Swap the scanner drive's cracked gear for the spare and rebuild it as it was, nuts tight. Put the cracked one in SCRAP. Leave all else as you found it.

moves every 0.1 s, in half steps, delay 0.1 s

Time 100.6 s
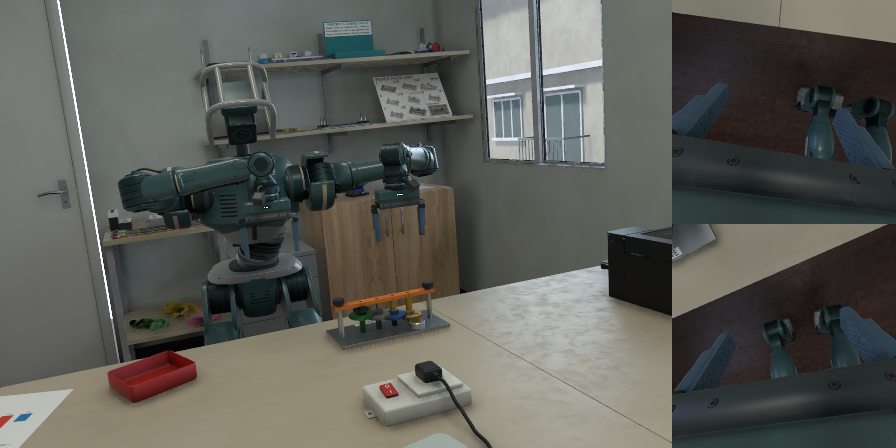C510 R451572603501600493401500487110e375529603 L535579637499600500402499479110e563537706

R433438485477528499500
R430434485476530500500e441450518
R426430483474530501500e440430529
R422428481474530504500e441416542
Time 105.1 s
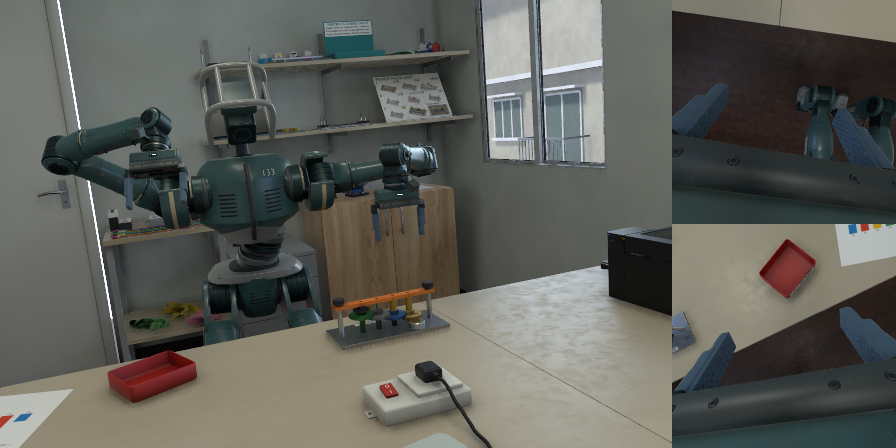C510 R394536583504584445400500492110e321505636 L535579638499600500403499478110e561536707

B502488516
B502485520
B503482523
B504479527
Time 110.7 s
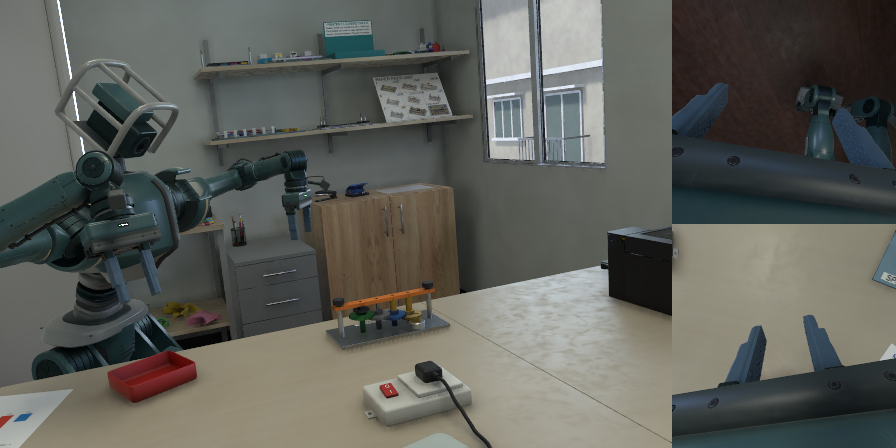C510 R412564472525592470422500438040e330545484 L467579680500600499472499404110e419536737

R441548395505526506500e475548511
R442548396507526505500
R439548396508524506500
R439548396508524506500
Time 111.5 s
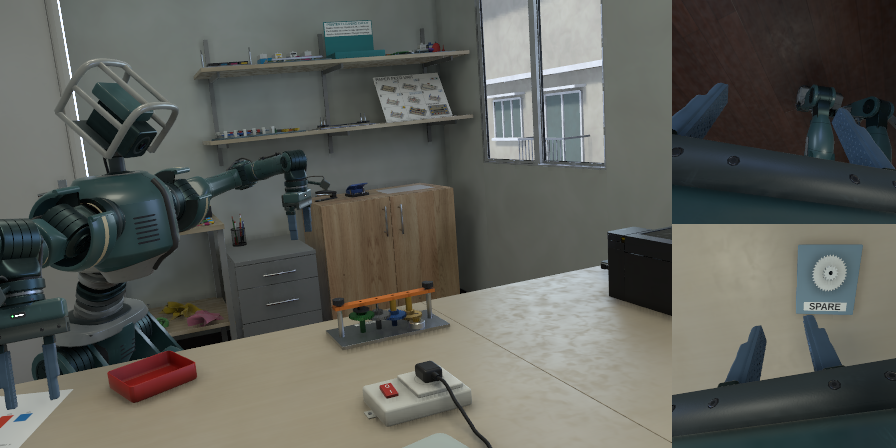C510 R387584429508597476405500468040e325553486 L467579680500600499472499404110e419536737

R452544414504520502500
R458552423504518502500
R468562437503514500500
R474568450500510500500
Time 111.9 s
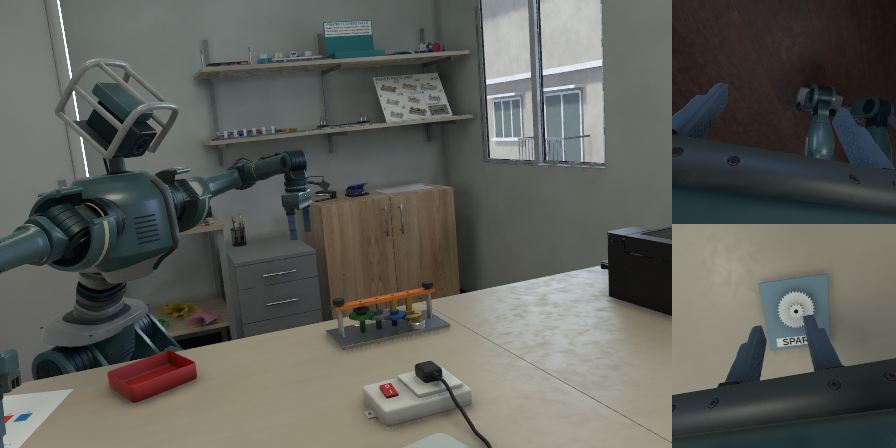C510 R378595413504598480402500480040e330547484 L467579680500600499472499404110e419536737

R480570459500508500500
R484562464500508500500
R490536477
hold
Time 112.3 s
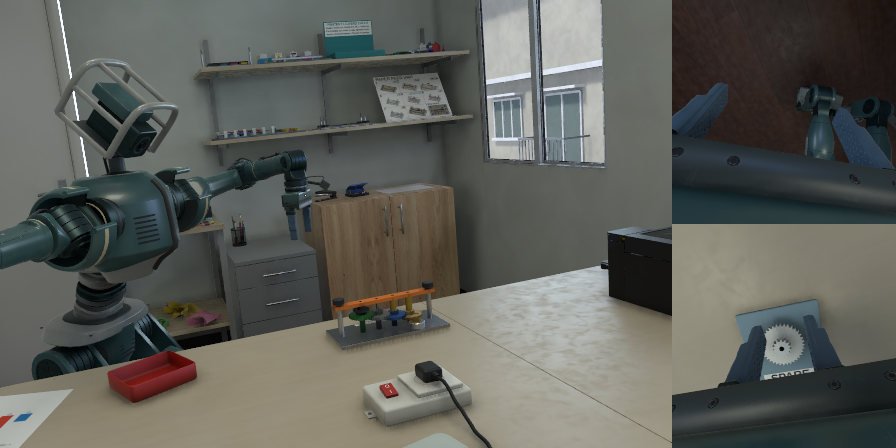C510 R374608406503598480401500485040e337543482 L467579680500600500472500404110e419536737

hold
hold
R501500499
hold
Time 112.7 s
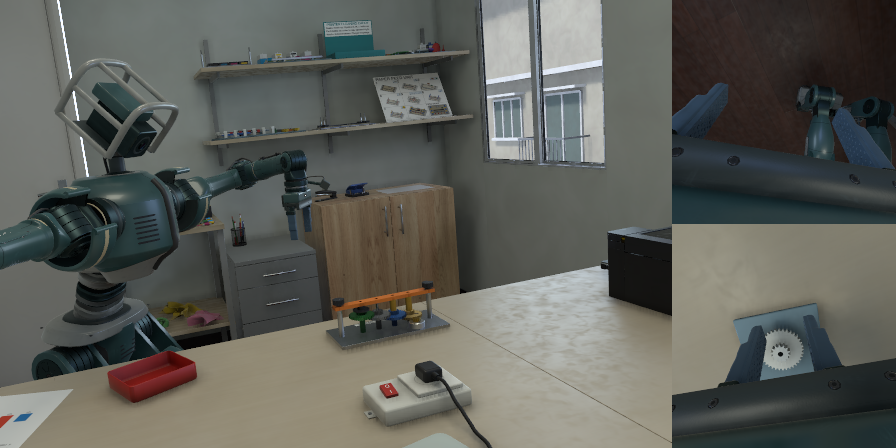C510 R375608406503598480401500485040e337543482 L467579680500600500472500404110e419536737

R501500504503500500495
R503502516508500500500
R506504527515500502500
R507504534521500503500
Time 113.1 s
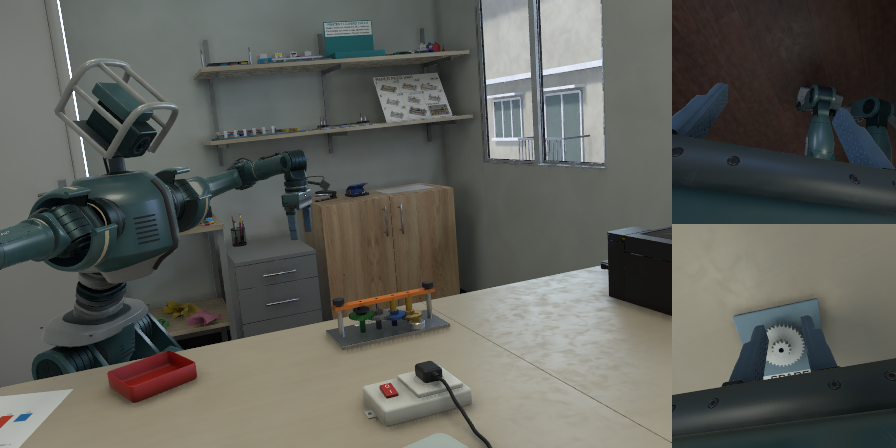C510 R375608409502599486401500485035e338542482 L467579680500600500472500404110e419536737

R507504534522500504500
R507502529520500504500
R506506522513500502500e514504498 Le501500501
R501512510506500500500e504508499
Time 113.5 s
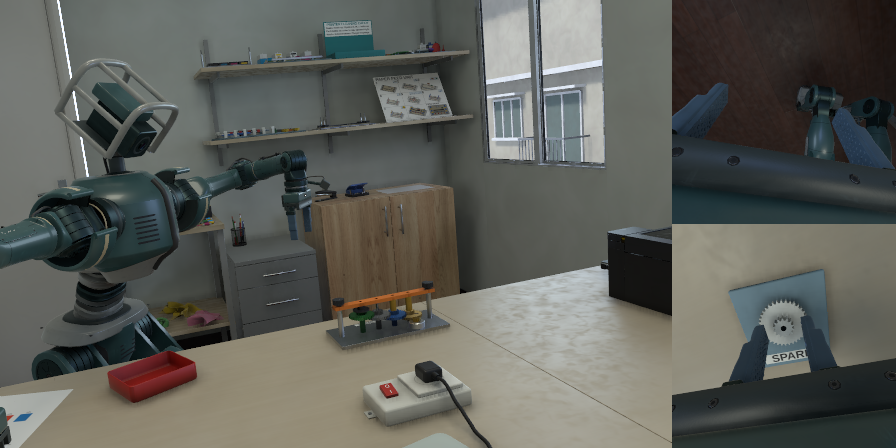C510 R377609415500600499401500485035e343541481 L467579680500600500472500404110e419536737

R497518503e504506499
R500518500e506504497
R500516500e503506497
R500512500e503506497
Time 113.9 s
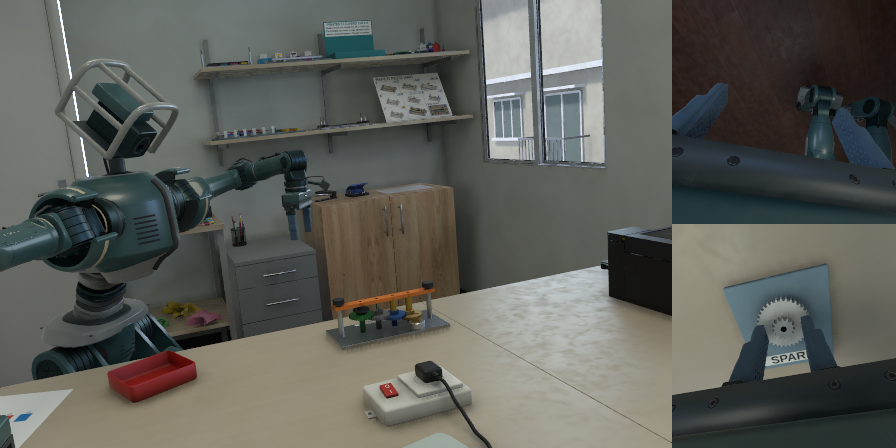C510 R376613415500600500401500485035e343542481 L467579680500600499472499404110e419536737

R501506499500500500479e501504499
hold
hold
hold
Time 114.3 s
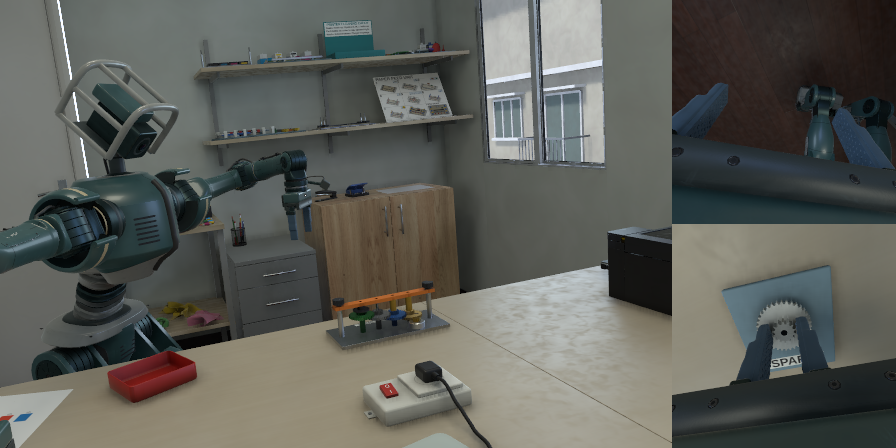C510 R377614415500600500401500485020e344543481 L467579680500600499472499404110e419536737

hold
hold
R500486500500504500494
R501460501500512500500
R519436518500524500500
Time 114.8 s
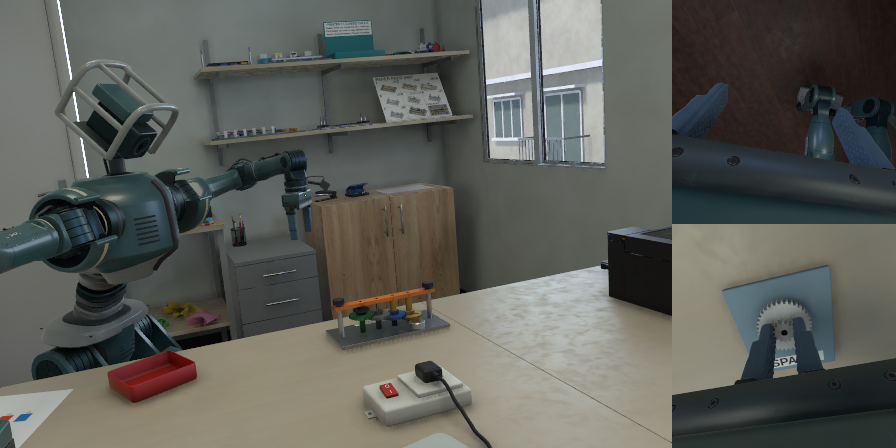C510 R377610415500600500401500489019e342542481 L467579680500600500472500404110e419536737

R544426544500536500500
R571432568500544500500
R587454583500548500500
R595474592503548500500
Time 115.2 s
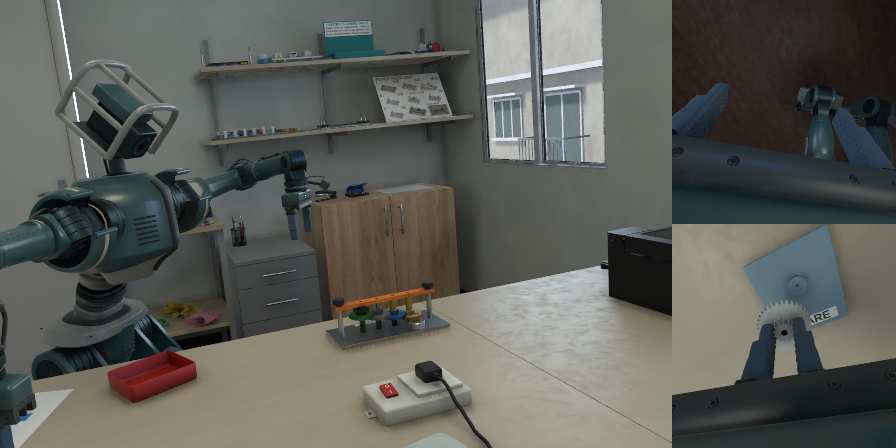C510 R389597427500600499402500518019e337543482 L467579680500600500472500404110e419536737

R599486596503546500500
R599492596501546499500
R599494596500548500500
R599492596501548499500
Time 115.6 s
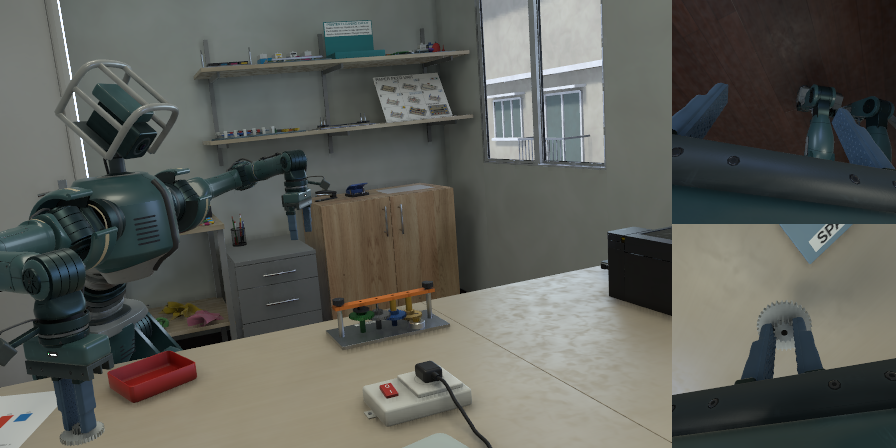C510 R407595445500600499411500546019e342540482 L467579680500600500472500404110e419536737

R599492596501548499500
R599492596501548499500
R598492595500546500500
R598490595500546500500
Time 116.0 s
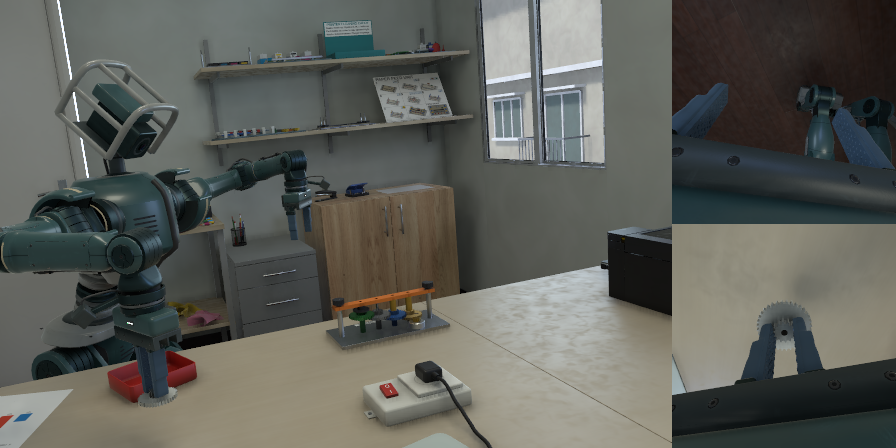C510 R428593465500600500431500573019e356535481 L467579680500600500472500404110e419536737

R598490595500548500500
R598490592501548499500
R598492592501548499500
R587492583499548499500
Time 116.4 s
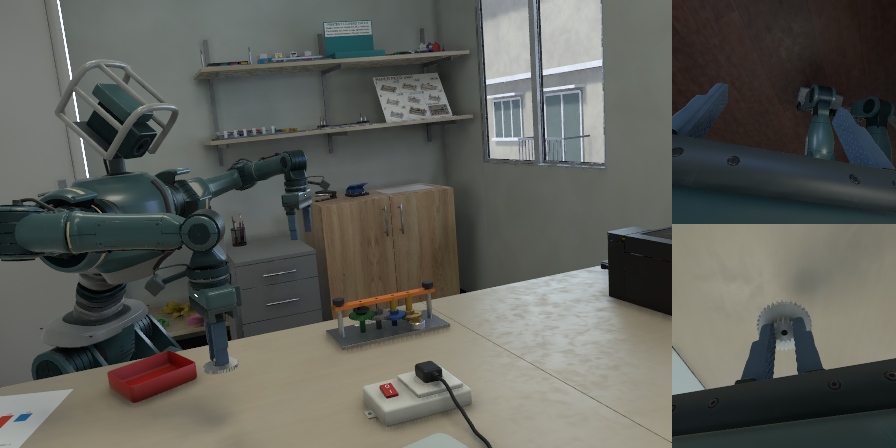C510 R448591485499600500459500591019e375530486 L467579680500600500472500404110e419536737

R570494569499546499500
R547496547499536499500
R521498521500520500500
hold
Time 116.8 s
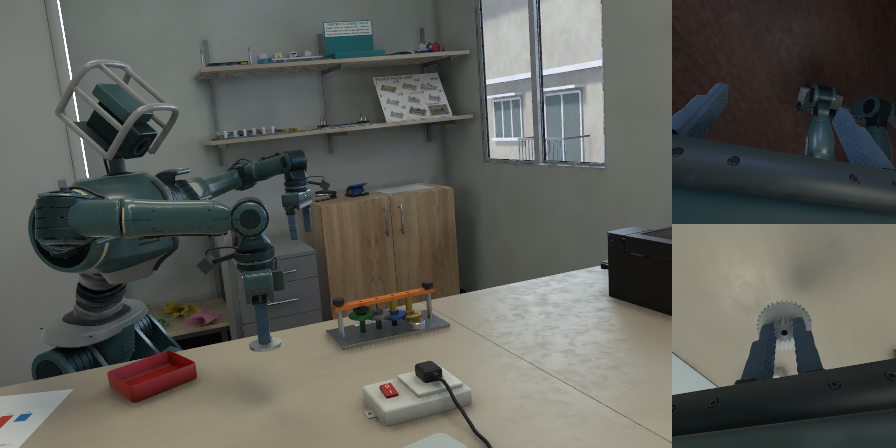C510 R461590498500600499488501599019e386529490 L467579680500600500472500404110e419536737

R499500499501500499500
hold
hold
hold
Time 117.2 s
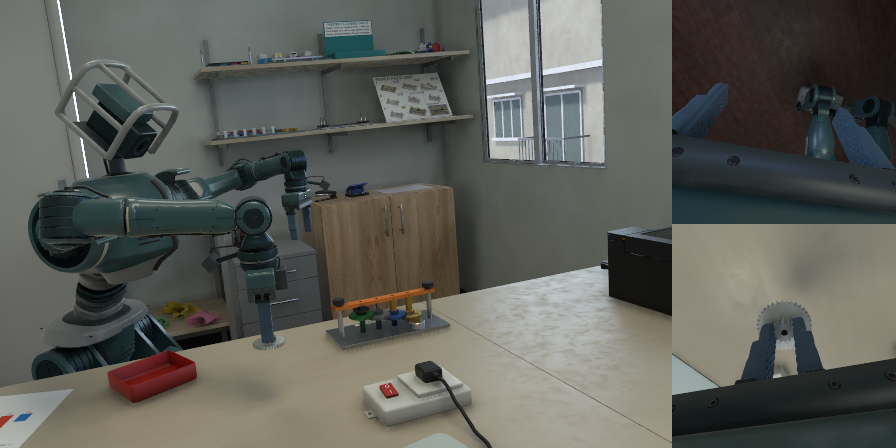C510 R461590498500600500488500599019e386529490 L467579680500600500472500404110e419536737

B500502498
B501505495
B502508492
B503510490
B503512488
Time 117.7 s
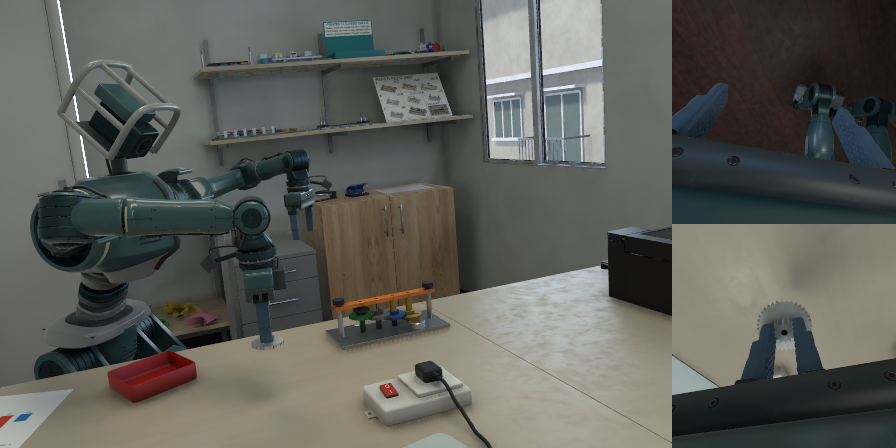C510 R460590499500600500490500600019e385529492 L470579680500600500469500405110e423536738

B503515486
B504518484
B505520481
B505522478
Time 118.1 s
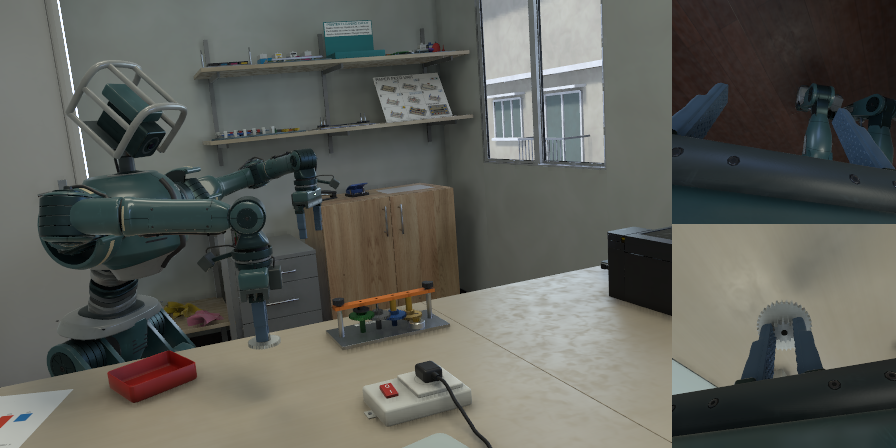C510 R458590500500600500494500600019e383529497 L476579681500600500465500406110e433536742

B506524476
B506526475
B507528473
B507529471
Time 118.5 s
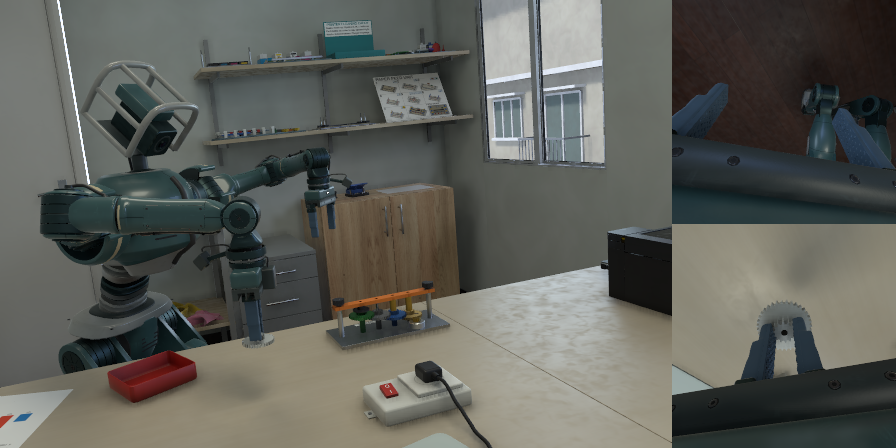C510 R455590503500600500502500600019e379529505 L486579681500600500459500409110e447536745

B508531469
B508533467
B509535466
B509536465
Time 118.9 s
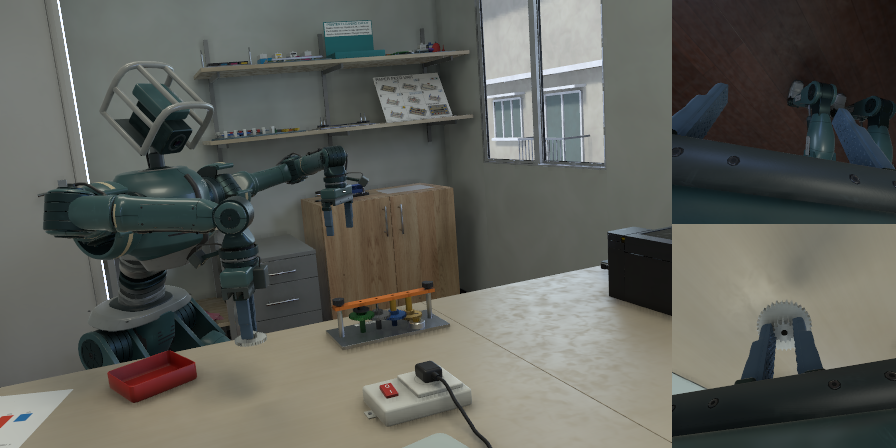C510 R451590506500600500511500599019e376529515 L499579681500600500450500413110e466536748

B510537464
B510538463
B510539461
B510540460
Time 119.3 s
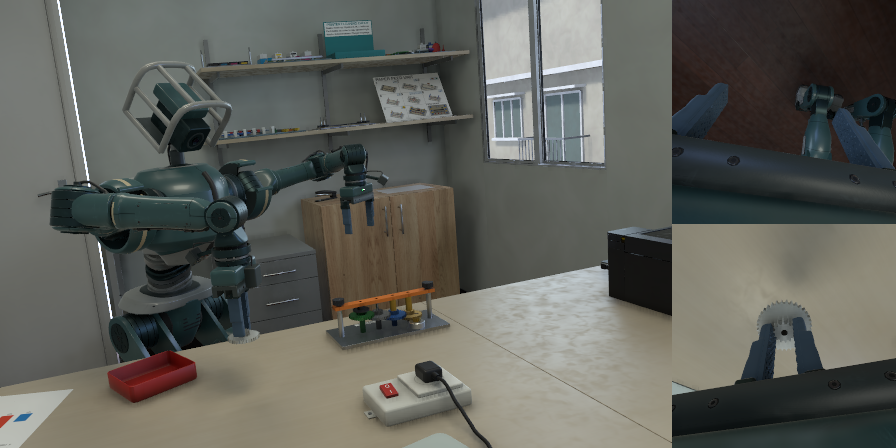C510 R447590510500600500522500598019e374529528 L514579679500600500441500419110e489536749

B510541460
B511541460
B511541460
B511541460
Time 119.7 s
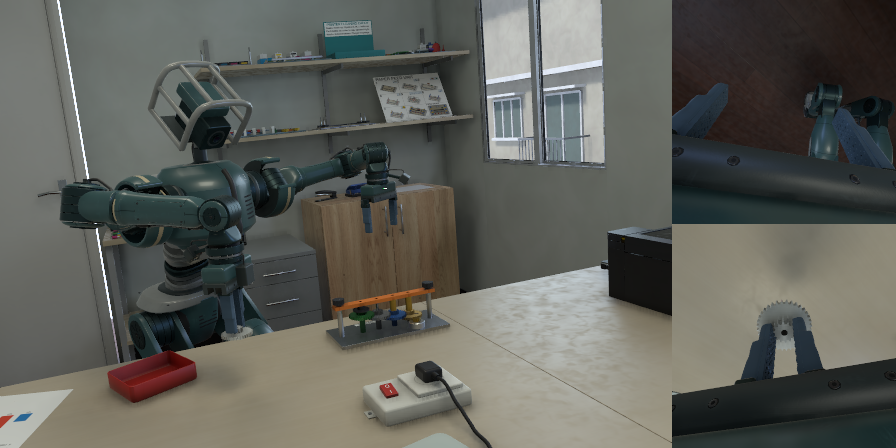C510 R444590515500600500533500594019e373529541 L530579675500600500432499427110e513536748

B511542459
B511541459
B510541460
B510540460
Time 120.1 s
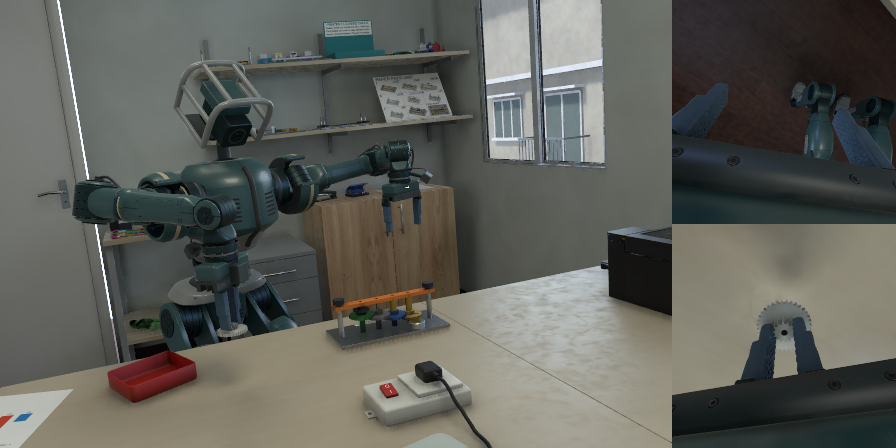C510 R440590520500600500544500590019e373529555 L545579669500600500424500435110e537536743

B510540461
B510539462
B510538463
B510537464
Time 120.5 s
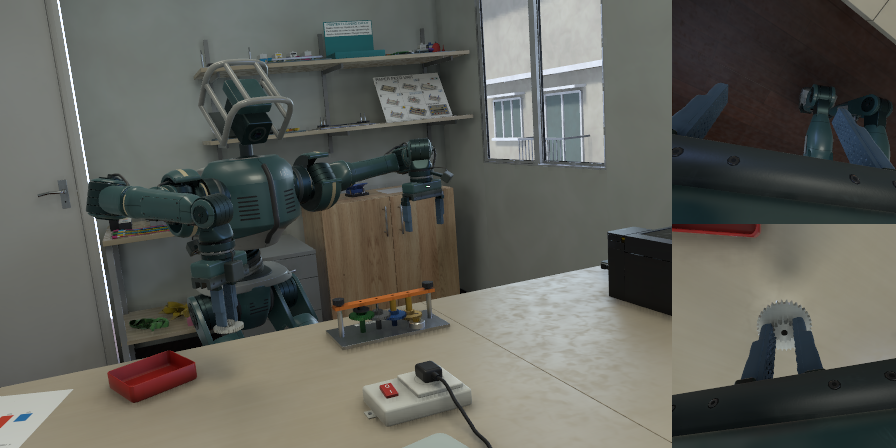C510 R438590526500600500554500584019e375529568 L559579662500600500417499444110e559536736

B509536465
B509535466
B508533468
B508531469
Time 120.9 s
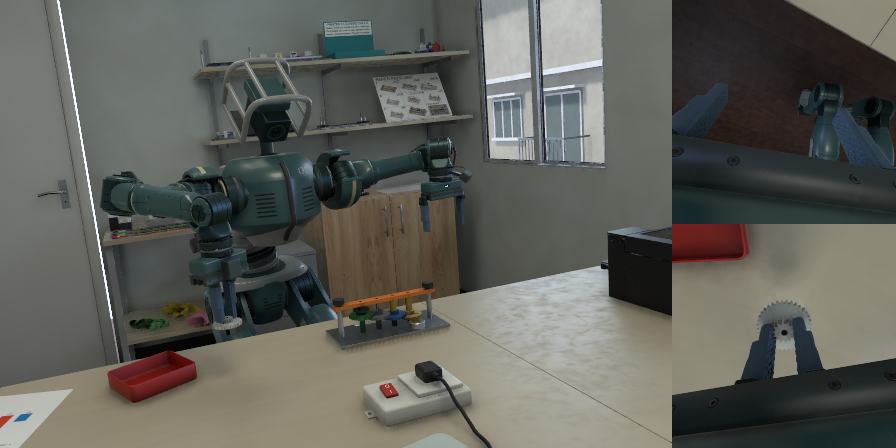C510 R437590532500600500563500578019e378529579 L572579653500600500411500454110e578536728

B507529471
B507527473
B506526475
B506524477
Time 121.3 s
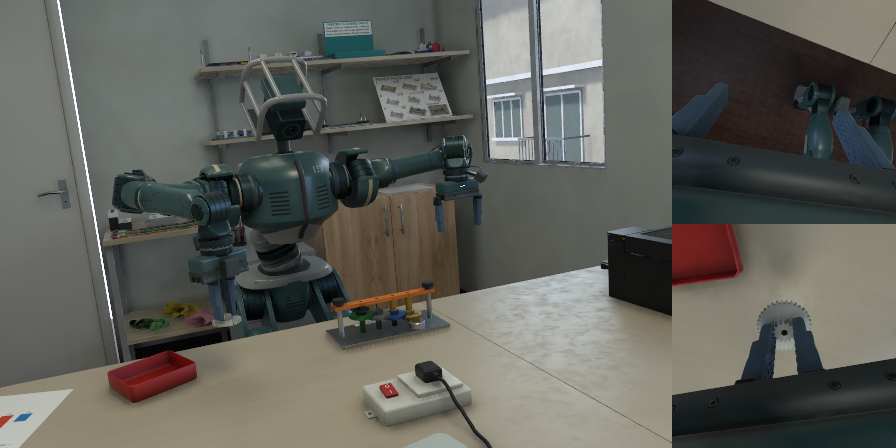C510 R436590536500600500569500573019e381529588 L580579646500600500408500461110e592536721

B505522479
B505519481
B504517483
B503514486
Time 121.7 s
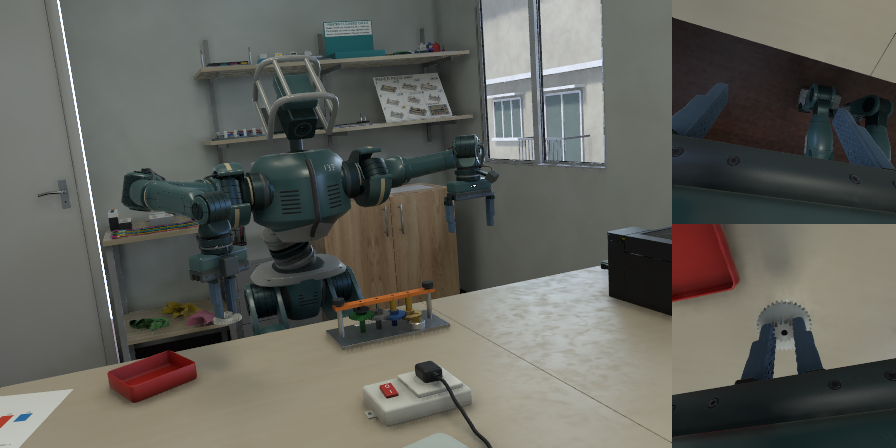C510 R435590538500600500573500569019e384529594 L585579641500600500406499466110e602536714

B502512489
B502509491
B502507493
B501504495
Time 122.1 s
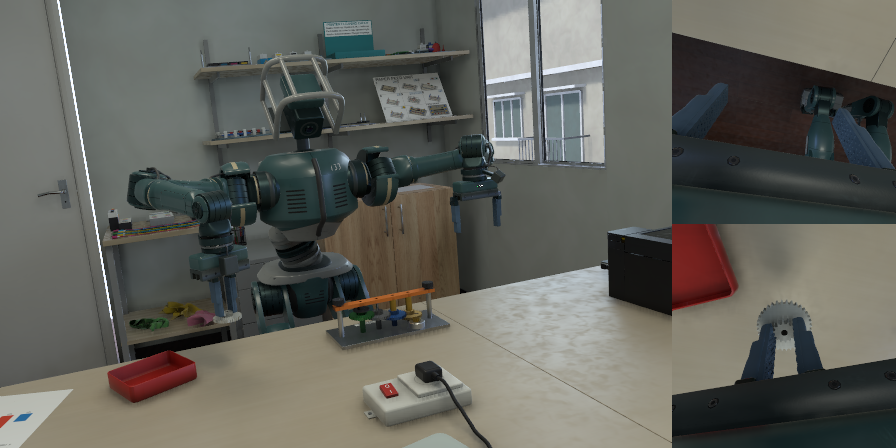C510 R435590540500600500574500567019e386529597 L587579639500600500405499468110e607536711

hold
hold
hold
hold
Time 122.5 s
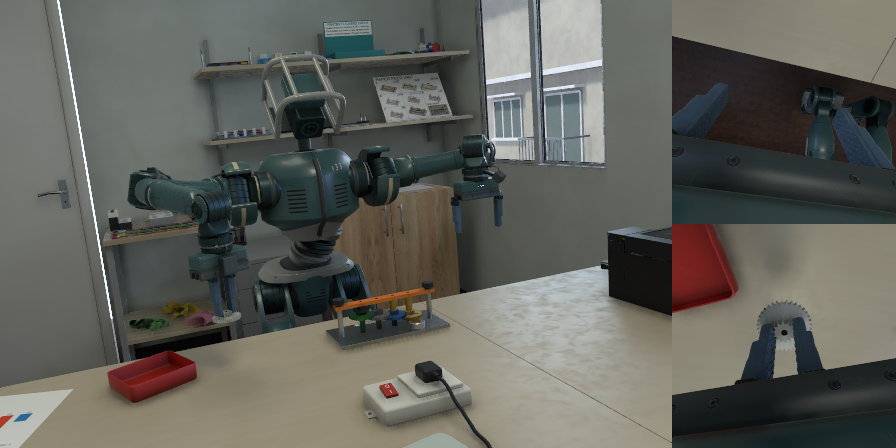C510 R435590540500600500574500567019e386529597 L587579639500600500405500468110e608536711

R500526500
R500552500
R499578501
R499584501
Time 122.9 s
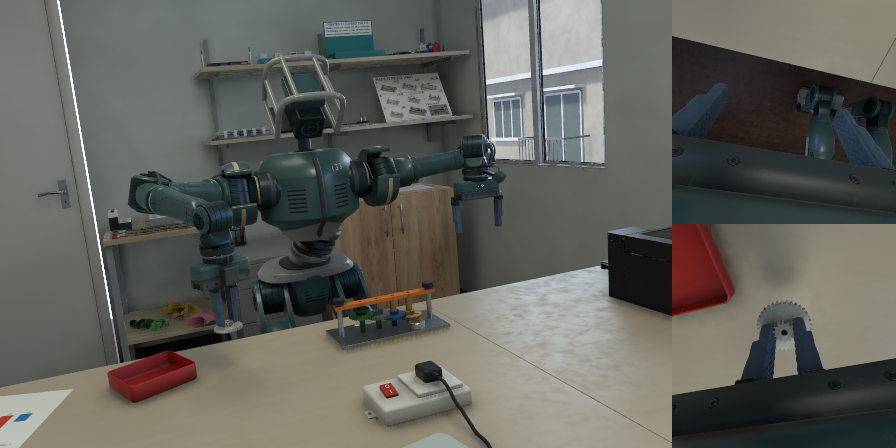C510 R435599540500600500574500567019e386533596 L587579639500600500405500468110e608536711

R499584501
R500572500
R500552500
R500532500
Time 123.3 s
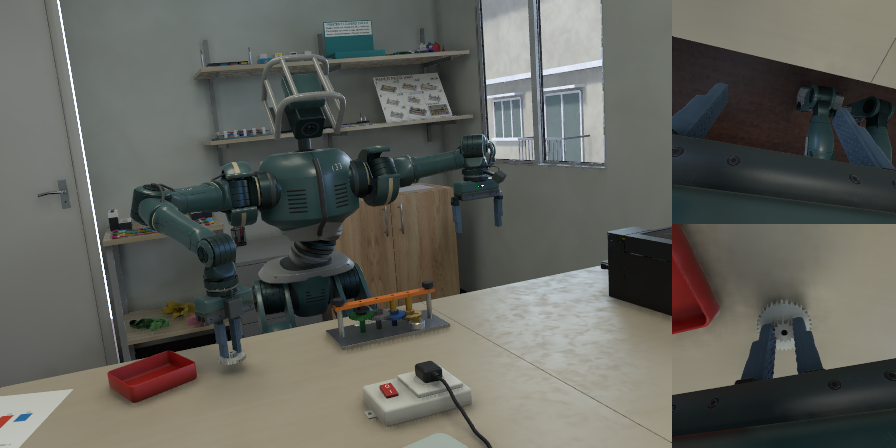C510 R435614540500600500574500567019e387539595 L587579639500600500405500468110e608536711

R500514500
hold
R500500500
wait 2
R500502500
R500506500
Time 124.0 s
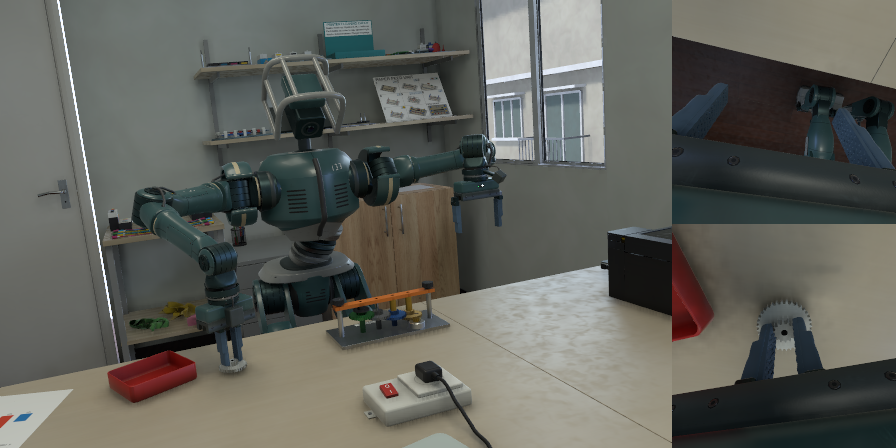C510 R435616540500600500574500567019e387540595 L587579639500600500405499468110e608536711

R500508500
R500508500
R500508500
R500508500
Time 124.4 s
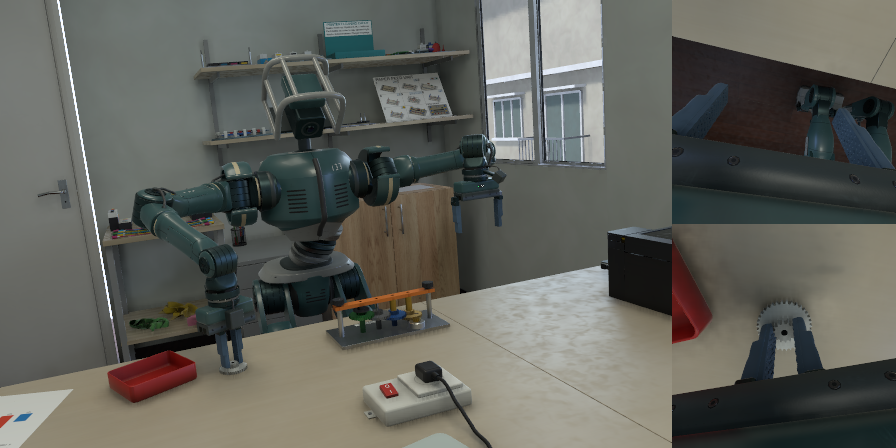C510 R435618540500600500574500567019e388541595 L587579639500600500405500468110e608536711

R500500500
hold
hold
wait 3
R500500500500500500513
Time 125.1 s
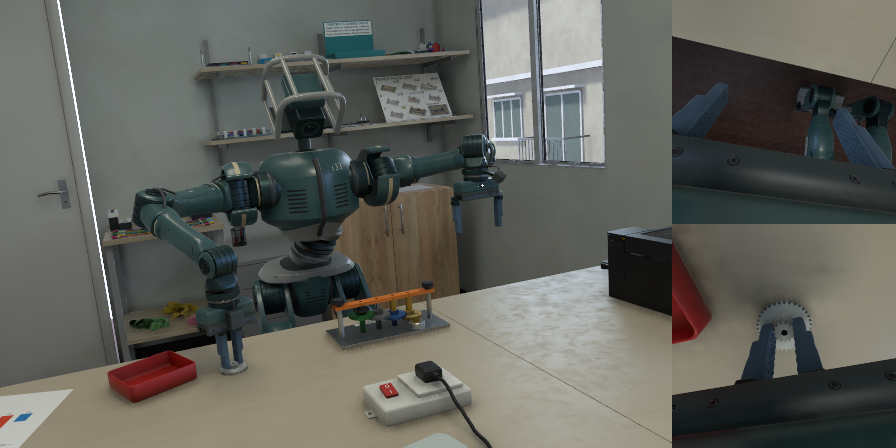C510 R435618540500600500574500567019e388541595 L587579639500600500405500468110e608536711

hold
hold
hold
R500494500500504500500 L496500496500512500460
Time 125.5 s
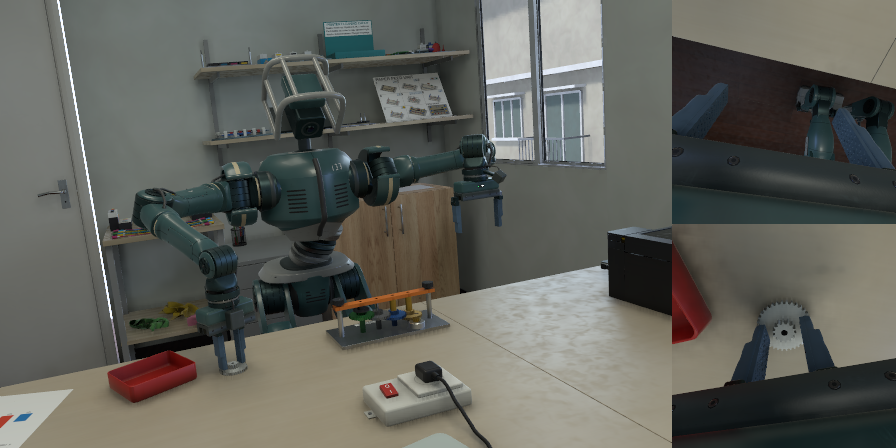C510 R435618540500600500574500567032e388541595 L587579639500600500405500468110e608536711

R501480501501514501500 L487502485500552500460
R510466505501526501513 L473504470500588500460
R530456513500542500500 L460506455500604500460
R548452524499554501500 L451508445500608500460e497464430
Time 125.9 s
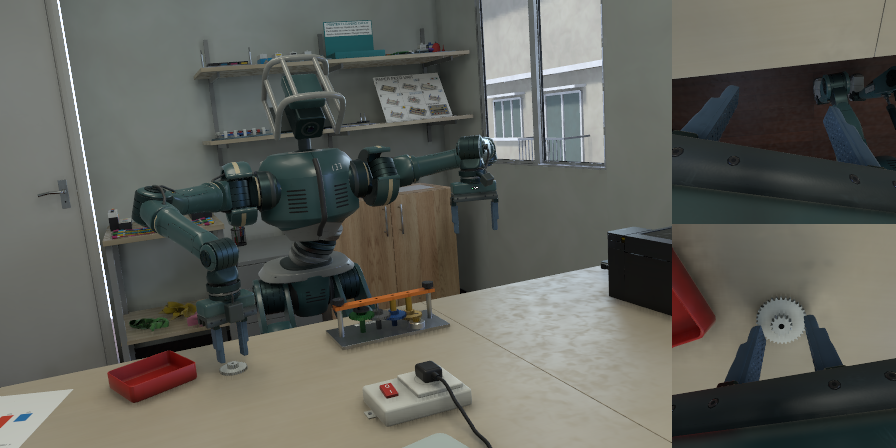C510 R438612541500600500585500552045e388538595 L582580633500600500402500520081e608533704

R559456530499558501500 L445510439500608500465
R566462532500560500500 L444508435500608500500
R570468534501560499500 L444508435500608500500
R570470537500560500500 L444508437499608501500e480480421
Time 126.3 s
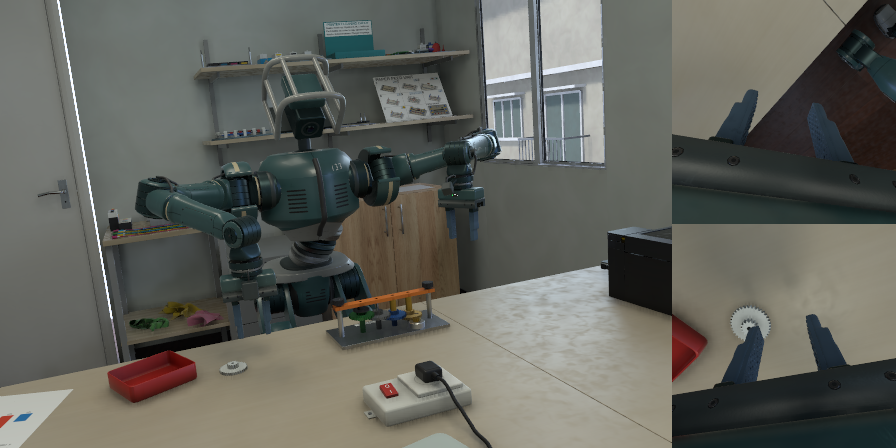C510 R453603549500600500600500507045e392533593 L569582618500600501453500589046e606527686

R570468537500560500500 L444508437499606501500e476482422
R569468535500560500500 L444508437500606500500e472488420
R570468534500560500500 L444510435500608500500e469496420
R570470534500560500500 L446510436499608501500e466500426
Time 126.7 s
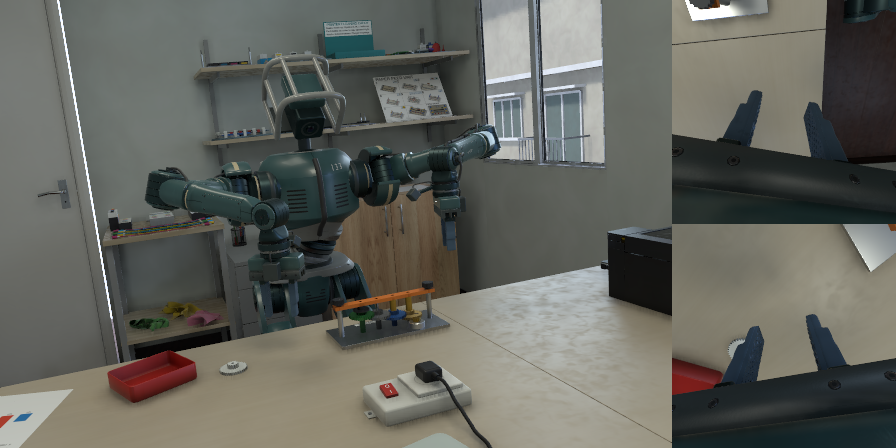C510 R465597556499600499595500469045e400528591 L559583606500600501519499598046e600524669

R569468535501560499500e548470494 L446508436499606501500
R569468535501560499500 L444508437499608501500
R568468534500560500500 L444508437499608501500
R565472533501560501500 L448508439497608500500
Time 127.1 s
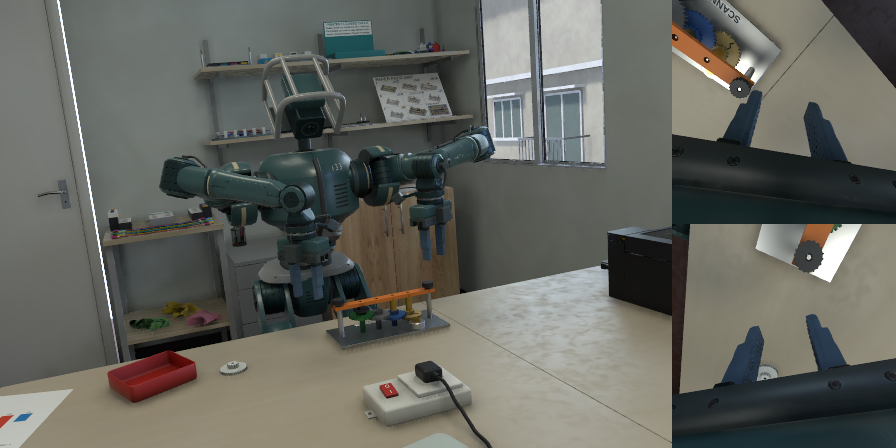C510 R480590563500600500574500432045e410522590 L547585593500600501582500557046e591526654

R554474527500560500500 L458506449499608499500e459510448
R539482519500552500500 L468504464500594500500e468504464
R522490510500532500500 L483502481500556500500
L495502494499520501500
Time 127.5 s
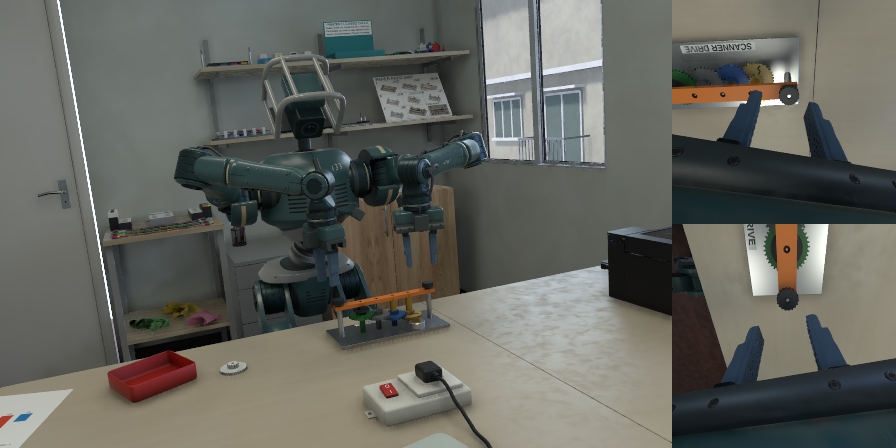C510 R488586568499600500546500411045e418519591 L540586585500600501600500498046e584528646

hold
hold
R504518499500508500500 L507516499500504500500
R511536501500518500500 L513532496500508500500
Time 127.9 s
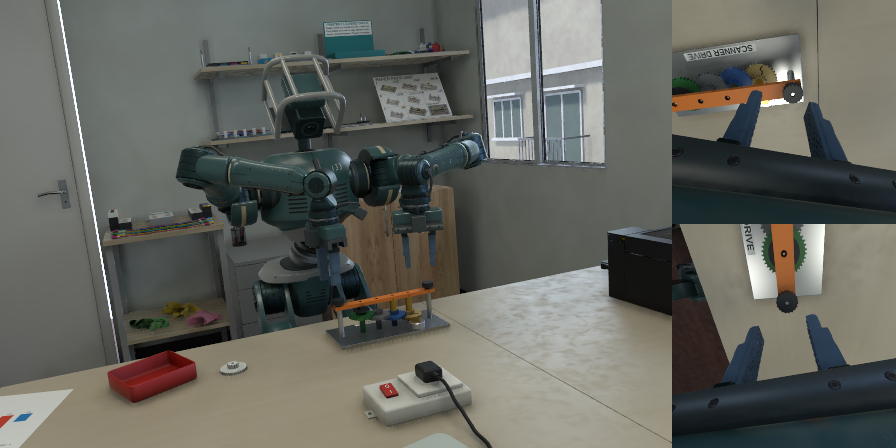C510 R489587568500600500544500410045e418519590 L541587585500600500600500495046e585529646

R516546499500522500500 L516542494500512500500
R514544498500522500500 L513542496500512500500
R507540499500514500500 L507538499
R503532500 L503532500
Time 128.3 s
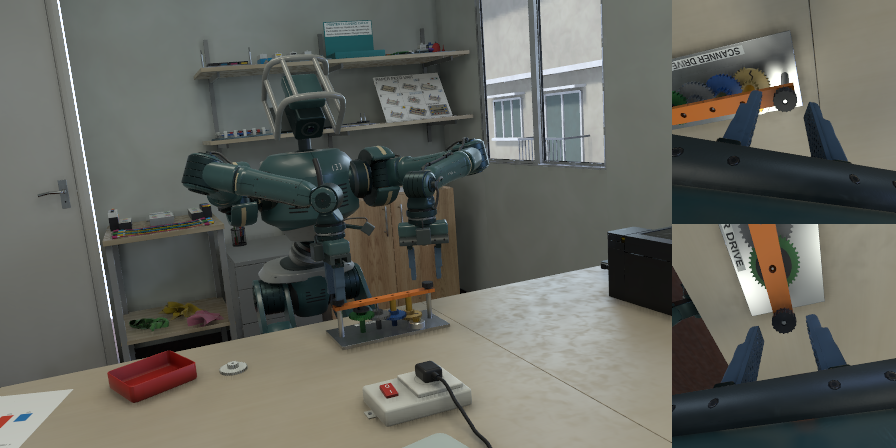C510 R491596567499600500530500405045e422523589 L543596584500600500599500488046e586533646

R501522501 L500520500
R500512500500500500466 L500512500500500500466
hold
hold
